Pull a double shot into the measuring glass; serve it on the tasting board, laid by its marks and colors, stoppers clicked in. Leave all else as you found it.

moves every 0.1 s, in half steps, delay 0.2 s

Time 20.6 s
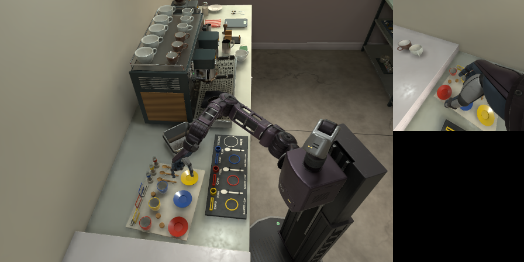C548 R461730398512584447401517504039t513505605i513577605m505536562r492534555l482533550e513710477

R481552544514470513500t500502500i500495500
R480552547515468515500t501509499i501490499m500500499r500500499l501500499
R480552547515468515500t500502500i500496500m500500501r500500501l501500500
R480550547515470515500t500503500r500500501
R479550545513470516500t500509498i501490498m500501500r500500499l500500499
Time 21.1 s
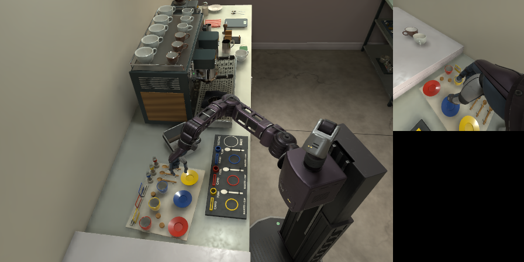C548 R455743410513591460402505479020t513517605i513562605m505536561r492534555l482533550e518716482

R479552545513468516500t500500499i499500500m500501500r500500499l500499500
R481552546515468515500t500499500i500502500r500500499
R480552547515468515500i499505501m500500501r500500501l500500501
R480552547515468515500
R480550547515468515500t500499500
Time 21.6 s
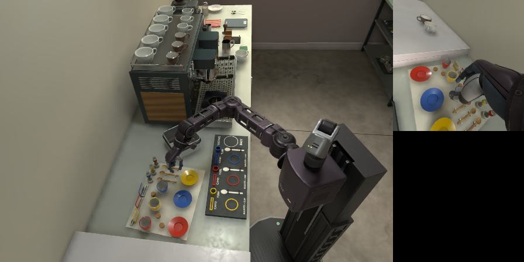C548 R449757424510596475412497452017t513519604i513560605m505537562r492534555l482532550e520721484

R481550546515468515500
R481552546515468515500
R481552546515470515500e489512492
R481552544515470515500e487514489
R481552546515468515500e484518486
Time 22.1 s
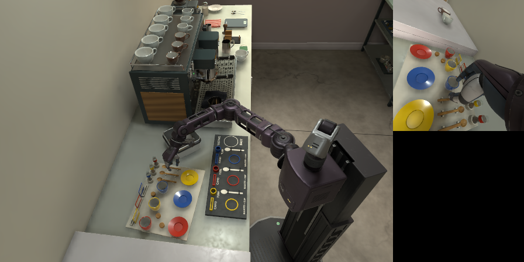C548 R443772437503599489430494428019t513518604i513561605m505537563r492534556l482533550e518725482

R482554548515468515500
R480554547515468515500
R480556547515468515500
R484558542514470513500
R489554531510478510500
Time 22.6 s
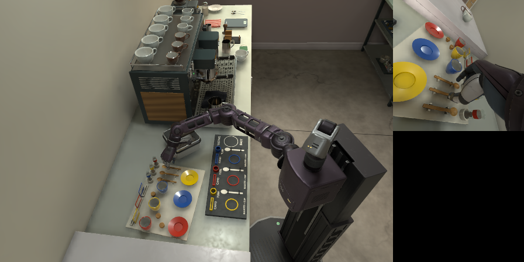C548 R437786450491600501454497411019t513518604i513561605m505537563r492534556l482533550e513732477

R494542519506486508500
R498520508
hold
hold
hold
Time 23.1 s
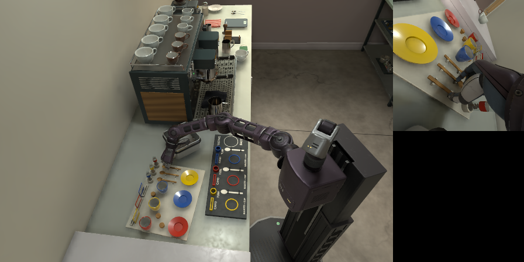C548 R434797457484599505467499405019t513518604i513561605m505537563r492534556l482533550e510737473

hold
hold
R502512504503500501500t500503500i500496500
R503524505t500505500i500495500
R502528504i500494500
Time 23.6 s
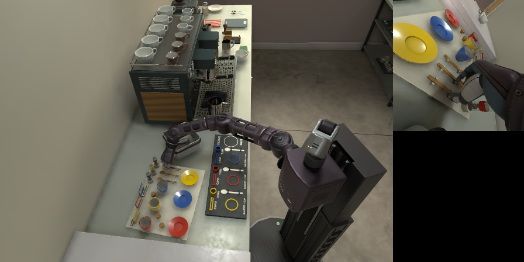C548 R434797457484599505467500405019t513518604i513561605m505537563r492534556l482533550e510737473

R503524501t500504500
R504518498i500497499
R502510499t500507499i501492498m500500498r500500498l500500499
R501504497t500501500i500497500m500500499r500500499
Rt500504499i500495499m500500499
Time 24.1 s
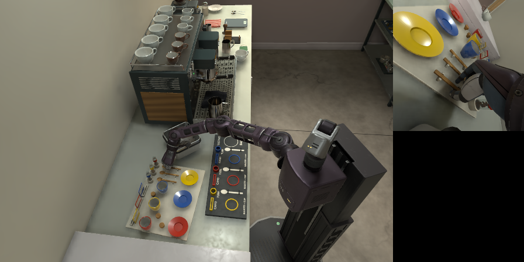C548 R434803458484598506467501405010t513523604i513554605m505537563r492534556l482533550e509740470

Rt500498501i499504501m500500501r500500501l501500500
hold
hold
hold
R504498498
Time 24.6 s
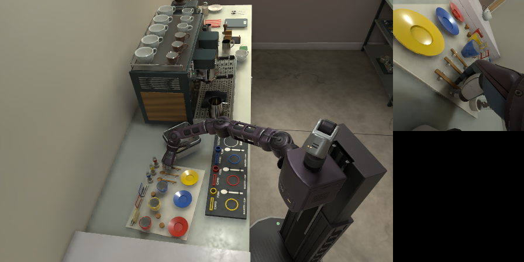C548 R434804458484598506467500405008t513525605i513553605m505537562r492534555l482533550e509741470

hold
hold
R504496498
hold
hold
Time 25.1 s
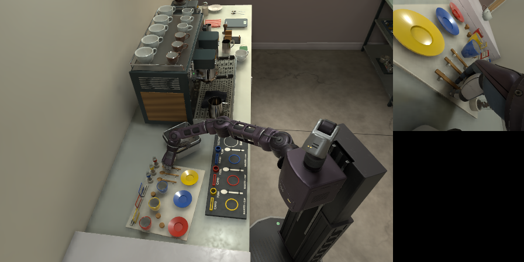C548 R434804458484598506467500405008t513524605i513554605m505537562r492534555l482533550e509740470

Rt500507500i501495500
hold
Rt500507500i501495500
Rt500507499i500495500
Rt500502499i500495500
